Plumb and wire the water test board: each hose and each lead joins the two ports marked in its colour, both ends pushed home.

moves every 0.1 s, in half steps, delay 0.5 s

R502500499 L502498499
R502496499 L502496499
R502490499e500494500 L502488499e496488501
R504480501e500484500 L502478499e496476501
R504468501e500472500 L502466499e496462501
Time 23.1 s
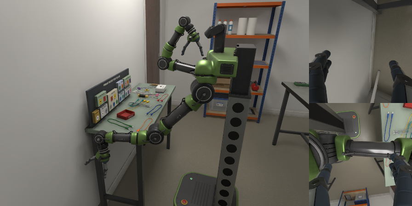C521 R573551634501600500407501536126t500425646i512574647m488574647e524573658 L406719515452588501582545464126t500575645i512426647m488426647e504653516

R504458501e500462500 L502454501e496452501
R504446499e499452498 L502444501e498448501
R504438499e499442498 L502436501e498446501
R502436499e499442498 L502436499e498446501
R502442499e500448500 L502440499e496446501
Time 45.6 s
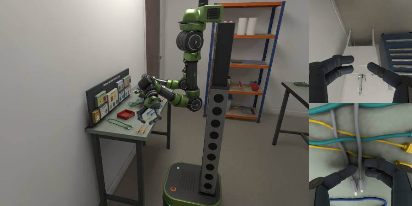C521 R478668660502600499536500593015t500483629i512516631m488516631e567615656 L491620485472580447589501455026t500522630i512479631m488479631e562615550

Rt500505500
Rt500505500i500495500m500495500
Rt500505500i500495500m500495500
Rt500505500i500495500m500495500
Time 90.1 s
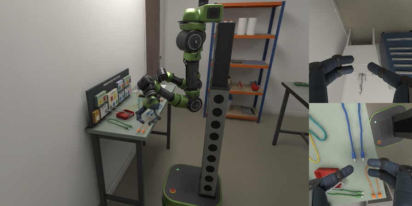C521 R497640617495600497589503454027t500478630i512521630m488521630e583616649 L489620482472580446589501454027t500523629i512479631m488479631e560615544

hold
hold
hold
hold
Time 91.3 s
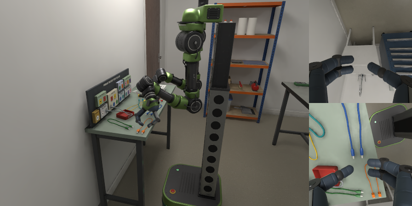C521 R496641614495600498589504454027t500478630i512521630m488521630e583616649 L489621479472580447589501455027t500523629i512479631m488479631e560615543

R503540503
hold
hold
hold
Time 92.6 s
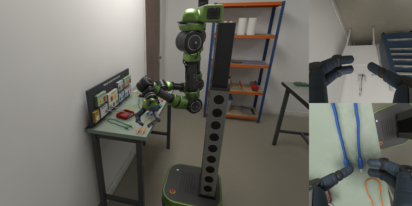C521 R497663613495600498589503454027t500478630i512521630m488521630e588615652 L489621479472580447589501454027t500523629i512479631m488479631e560615543

hold
hold
R501504502
Ri500500501
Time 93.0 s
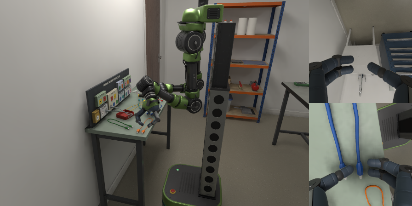C521 R496668613495600498589503455027t500478630i512521630m488521630e588615652 L489621479472580447589501454027t500523629i512479631m488479631e560615543

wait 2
R502506501t500504501i500496501m500495500
hold
Rt500505500i500496500m500495500
Rt500505500i500496500m500495500
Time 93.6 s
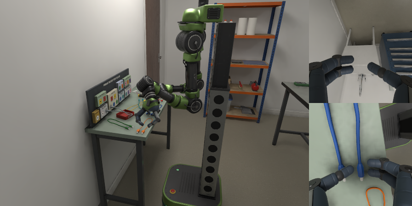C521 R496669614495600498589504454026t500479629i512521630m488521630e588615652 L489621479472580447589501455027t500523629i512479631m488479631e560615543

Rt500504500i500496500m500495500
Rt500504501i500496501m500495500
Rt500504501i500496501m500496500
R502504499t500498501i500496501m500501500
R504492499t500503498i500498499m500496498
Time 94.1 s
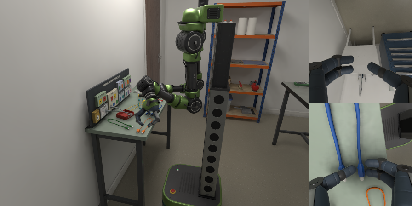C521 R496669614495600498589504454017t500483629i512517630m488516630e588615652 L489621479472580447589501454027t500523629i512479631m488479631e560615543

R504472499t500509495i500494497m500491496
R502434501t500513492i500492495m500489494
R502406501
R502422501
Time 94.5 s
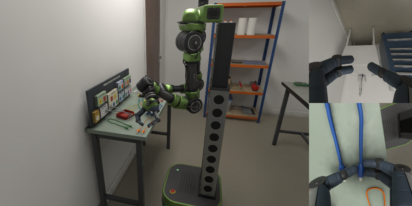C521 R496668614495600498589504455009t500487629i512513630m488513631e588615652 L489621479472580447589501454027t500523629i512479631m488479631e560615543

R502456499
hold
hold
hold
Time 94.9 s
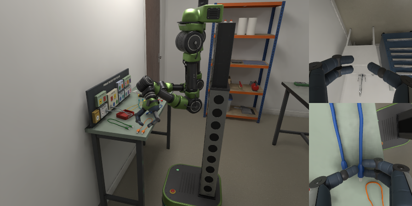C521 R496662614495600498589504455006t500488628i512512630m488512630e588616652 L489621479472580447589501454027t500523629i512479631m488479631e560616543

hold
R502474501
R502444501
R503406503499504504500
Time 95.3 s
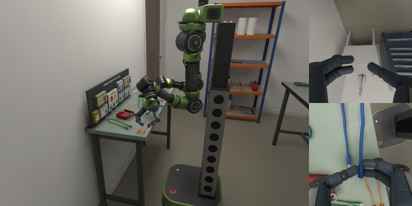C521 R496654614495600498589503455006t500489627i512512630m488512630e587616651 L489621479472580447589501454027t500523629i512479631m488479631e560615543

R506380505501512510500
R510366505507522525500
R512364507515532537500
R514376504520538546500
R514388504521542550500
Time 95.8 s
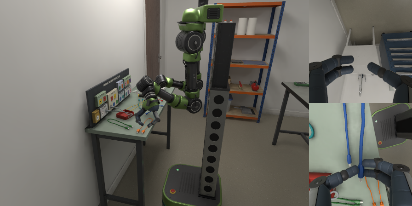C521 R496649614495600498589504454006t500489627i512512630m488512630e585616650 L489621479472580447589501455027t500523629i512479631m488479631e560615543

R511398503520544552500
R511404503519546555500
R511406503517546557500
R512402505516548562500
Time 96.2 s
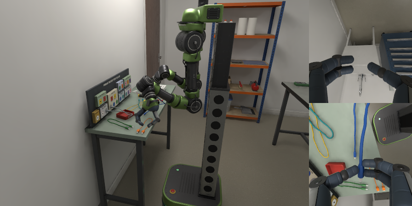C521 R497629615483598503582516446006t500489627i512512630m488512630e583616649 L489621479472580447589501455027t500523629i512479631m488479631e560615543

R512390505509550564500
R508378506501548565500
R492366502482540558500
R473360500466532548500
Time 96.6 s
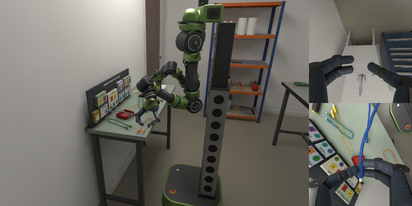C521 R498610616457587522557545431006t500489627i512512630m488512630e579616646 L489621479472580447589501455027t500523629i512479631m488479631e560615543

R448362493455522537500
R429366492454516528500
R416374511455512524500
R413384539458510521500
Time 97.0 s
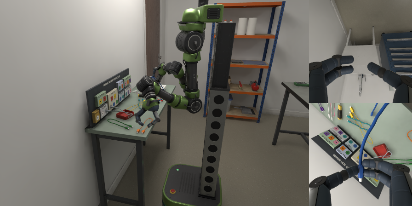C521 R499589617435563543510563423006t500489627i512512630m488512630e572615636 L489621479472580447589501455027t500523629i512479631m488479631e560615543

R411404573465510517500
R412424597474510510500
R419446620479506506500
R430464634482502503500
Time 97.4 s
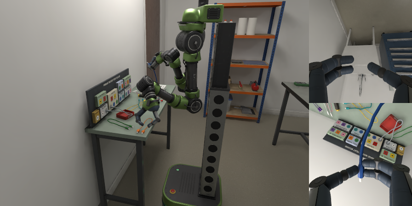C521 R491568615428558538488544411006t500489627i512512630m488512630e560611621 L489621479472580447589501454027t500523629i512479631m488479631e560615543

R436474640486498502500
R435478639489498499500
R420486629493498490500
R403500615498502480500
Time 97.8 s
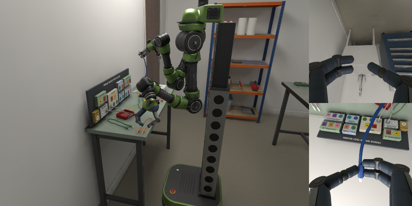C521 R473549627425559530478520404006t500489627i512512630m488512630e534599614 L489621479472580447589501454027t500523629i512479631m488479631e560615543

R398530598500504466500
R407564580501504460500
R440604549498500459500
R476634524497496461500
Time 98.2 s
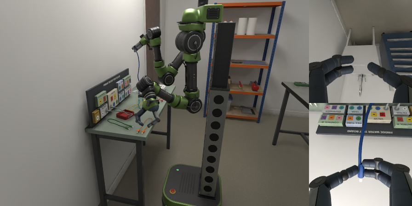C521 R461545647425561525478512403006t500489627i512512630m488512630e523595625 L489621479472580447589501454027t500523629i512479631m488479631e560615543

R509652502495494464500
R526654490495492468500
R537652478491490471500
R541648469490490474500
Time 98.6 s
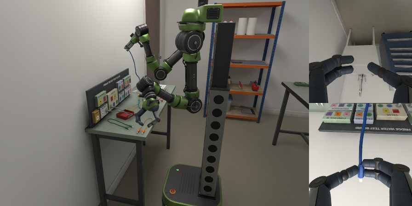C521 R443551666439575525479515403006t500489627i512512630m488512630e512588640 L488621479472580447589501454027t500523629i512479631m488479631e560615543

R543646462489490476500
R544646460487492477500
R543646462486494475500
R536646468486498473500
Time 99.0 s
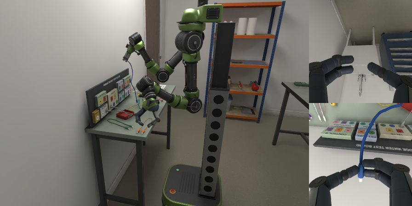C521 R444576667455587521486516402006t500489627i512512630m488512630e523598642 L489621479472580447589501454027t500523629i512479631m488479631e560615543

R518648478486504469500
R498650488486508469500
R471648500488512472500
R448642509490514480500
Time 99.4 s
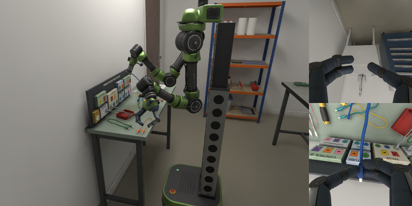C521 R451602660467594513493511401006t500489627i512512630m488512630e537606642 L489621479472580447589501455027t500523629i512479631m488479631e560615543

R434624516492512488500
R430606519496510493500
R439576518497506497500
R450548515
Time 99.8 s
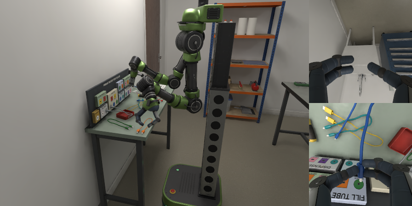C521 R454625657483598506493505400006t500489627i512512630m488512630e540608642 L489621479472580447589501455027t500523629i512479631m488479631e560615543

R469522509
hold
R497500503
hold
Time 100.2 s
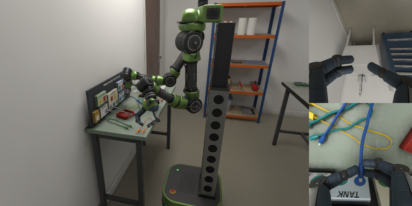C521 R444648658494600502486501401006t500489627i512512630m488512630e531603644 L488621479472580447589501454027t500523629i512479631m488479631e560615543

hold
hold
R499498502
R495496504
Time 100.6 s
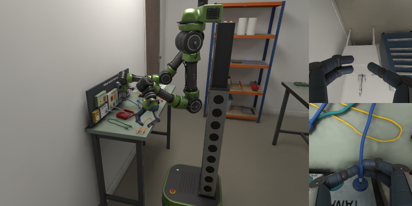C521 R437655660494600502484501401006t500489627i512512630m488512630e525599644 L489621479472580447589501454027t500523629i512479631m488479631e560615543

R493496504
R492498502
R490498503
R490498503
R489498505
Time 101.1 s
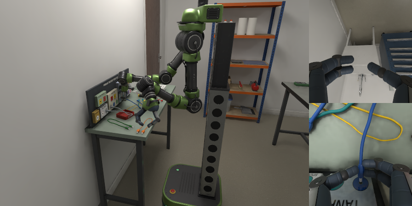C521 R437655661494600502485501401006t500489627i512512630m488512630e524599644 L489621479472580447589501455027t500523629i512479631m488479631e560615543

R487496504500500500500
hold
R490496503
hold
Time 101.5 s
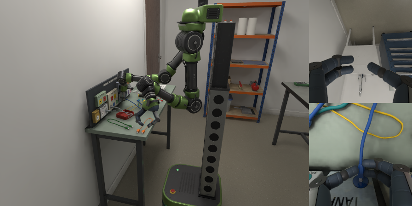C521 R435654661494600502485501401006t500489627i512512630m488512630e523598645 L489621479472580447589501454027t500523629i512479631m488479631e560615543

hold
hold
hold
R487494504502500506500t500516489i500487492m500485491
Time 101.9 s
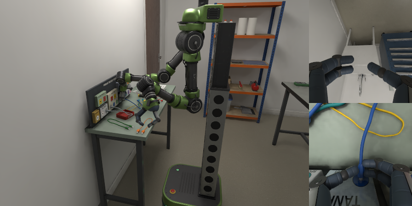C521 R434654661495600502485501401006t500489627i512512630m488512630e521596645 L489621479472580447589501454027t500523629i512479631m488479631e560615543

R477492507503500510500t500519485i500484490m500482488
R471490507503500510500m500481488
R467490508502500508500
R469490507t500518487
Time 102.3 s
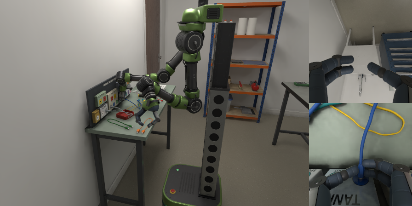C521 R434654661494600502485501401006t500489627i512512630m488512631e520596645 L489621479472580447589501454027t500523629i512479631m488479631e560615543

hold
R489492503
R500494500
R506494498
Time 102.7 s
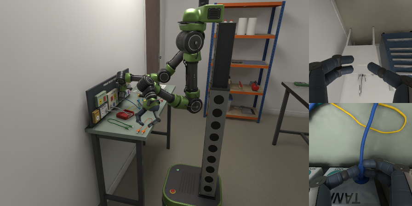C521 R432654662491600503484502401004t500490625i512512629m488512631e520595645 L489621479472580447589501454027t500523629i512479631m488479631e560615543

R508496498
R504494499
R498494501
hold
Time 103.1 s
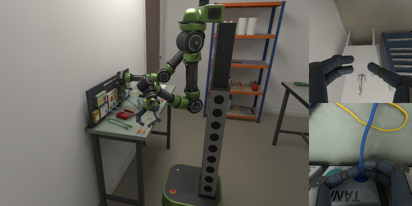C521 R432654662490599503485502401004t500491625i512512629m488512631e521596645 L489621479472580447589501454027t500523629i512479631m488479631e560615543

hold
hold
hold
R498496501m500481488 L491502517498512501500
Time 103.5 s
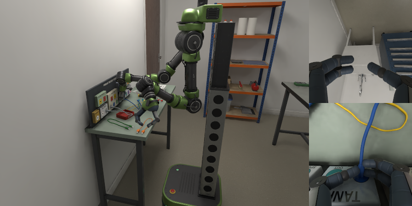C521 R432654662490599503485502401004t500491625i512512629m488512631e522597645 L488621479472580447589501455027t500523629i512479631m488479631e560615543

R499498502t500511493i500489494m500487492 L476506539498526501500
Rt500498500i500500499m500499497 L457512567501542498500
Rt500489504i500508501m500508499 L441516589508552493500
R501496502t500487504i500509501m500509499 L437518611513562488500
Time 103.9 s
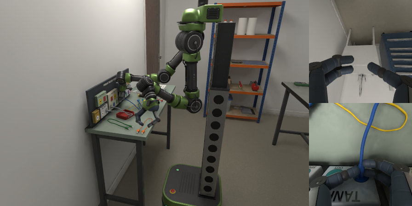C521 R432654662490599503484502401004t500491625i512512629m488512631e521597645 L489621479472580447589501455027t500523629i512479631m488479631e560615543

R502492501t500488503i500509501m500509500 L440518627516570485500
R513474500t500495501i500504500 L450518634516576483500
R526456505500502500500t500499500i500501500 L459516634511580482500
R559446522500512500500t500501500m500500501 L467514633509582483500
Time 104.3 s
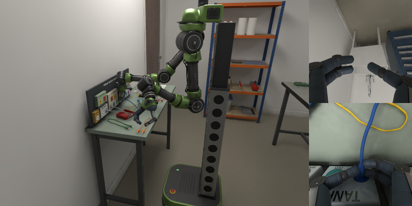C521 R432654662490599503484502401007t500489626i512513630m488513631e521597645 L484622486464580452580500441027t500523629i512479631m488479631e564615543

R594446543500522500500m500499500 L473514633507584483500
R625454563501532504500m500498500 L480514634505584482500
R643462574503538510500 L485514632501584483500
R654468581506542521500 L495514629499582482500
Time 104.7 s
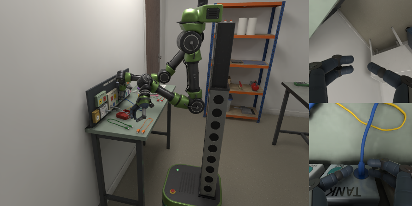C521 R432652662489599503484502401028t500477629i512522631m488523630e522597645 L473626508458587476550500413027t500523629i512479631m488479631e565615540

R661468583511542530500 L502514627497582482500
R665468584514544533500 L513514621495584483500
R667468584517548535500 L522514616493584483500
R668468585517554535500 L529516610491582484500
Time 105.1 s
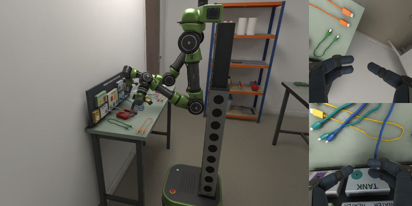C521 R448643670488599505471502404027t500478629i512521631m488522631e532604647 L468629531462592499503500400027t500523629i512479631m488479631e566615537

R666468586516560533500 L532516607490582486500
R664466587517562530500 L526516609488582487500
R663466585518564526500 L517516614486582489500
R660468588519566521500 L502518625485582492500
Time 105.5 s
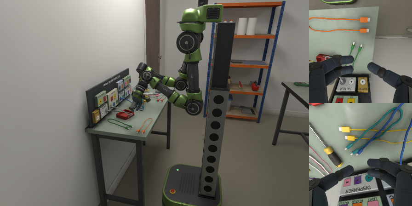C521 R478637686472594518445499416027t500478629i512521631m488521630e564615648 L469632556477597513450500413027t500523629i512479631m488479631e563615534

R657468591520568517500 L492520632485580492500
R655468593517566509500 L485520638486574494500
R653468594517562501500 L484518634489566497500
R648470583513558494500 L486514613491550498500
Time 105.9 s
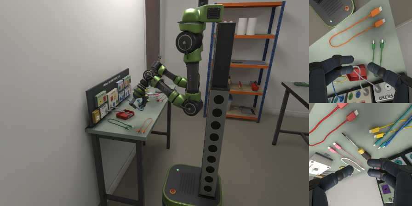C521 R506631701464586538420493440027t500478629i512521631m488521630e586616643 L474635575492599512415500447027t500523629i512479631m488479631e558616534

R640472571509552487500 L490510586494534500500
R616476551500544485500 L494506550498518501500
R588480536492536488500 L498502521
R554488519491524492500
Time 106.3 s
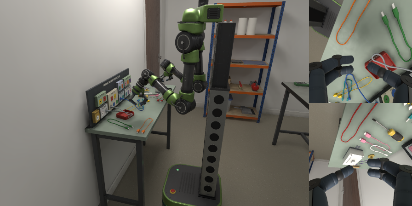C521 R529626716474579555405490469027t500478629i512521631m488521630e593615637 L472638595499600505401500485027t500523629i512479631m488479631e550616539

hold
R509498502499506498500
hold
hold
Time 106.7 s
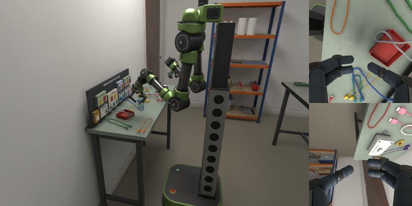C521 R553621728498579562400497500027t500478629i512521631m488521630e588615635 L470640609500600502400500505027t500523629i512479631m488479631e542615548

hold
hold
hold
R501498498 L501500498
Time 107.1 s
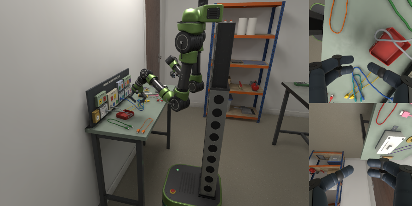C521 R556620729502580560400499505027t500478629i512521631m488521630e586615637 L470640609500600502400500505027t500523629i512479631m488479631e542615548

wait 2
L501498498 B500496500
B500486500
B500471500
B500458500
B500451500
B500451500
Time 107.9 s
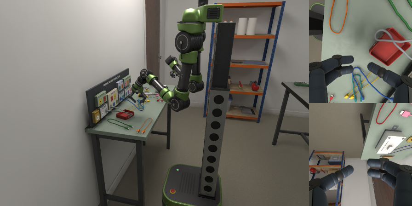C521 R556620729503580560400499506027t500478629i512521631m488521630e586615637 L470640609500600502400500505027t500523629i512479631m488479631e542615548

B500456500
B500467500
B500482500
hold
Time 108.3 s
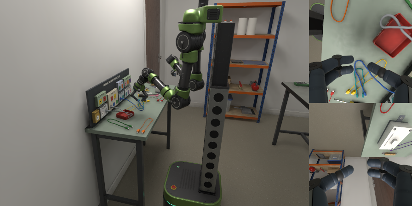C521 R561620745503580560400499506027t500478629i512521631m488521630e590616654 L474640625500600502400500505027t500523629i512479631m488479631e546615564

hold
hold
hold
hold
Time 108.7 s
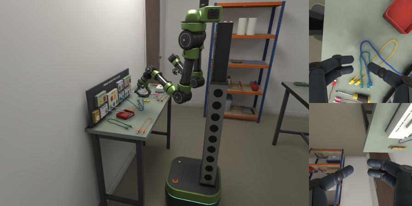C521 R565621761503580560400499506027t500478629i512521631m488521630e594615667 L479640641500600502400500505027t500523629i512479631m488479631e550615577

hold
hold
hold
hold
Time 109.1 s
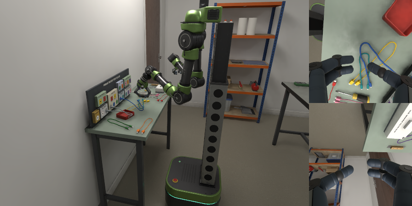C521 R564620758503580560400499506027t500478629i512521631m488521630e594615668 L478640638500600503400500505027t500523629i512479631m488479631e550615578

hold
hold
hold
L502518499
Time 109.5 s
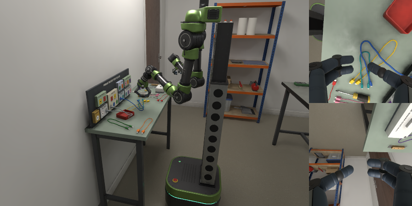C521 R565621760503580560400499506027t500478629i512521631m488521630e594615668 L478640640500600502400500505027t500523629i512479631m488479631e550615578

L501540498
L501568496
L500582494
L500580494
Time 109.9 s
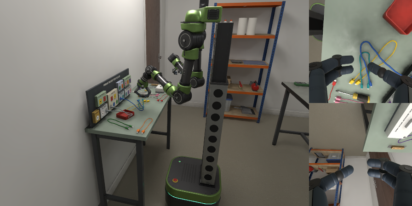C521 R565620760503580560400499506027t500478629i512521631m488521630e594615668 L478640640500600502400500505027t500523629i512479631m488479631e550615578

L501564496
L501538498
hold
hold
